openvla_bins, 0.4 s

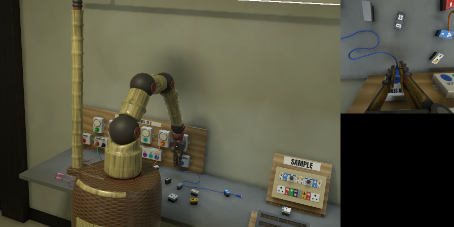R 50 326 2092, 1 88 48, -93 -17 33, 11. Base. Camera 968, 8 -96 -27

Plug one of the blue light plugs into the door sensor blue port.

128 128 128 128 128 128 0 128 128 128
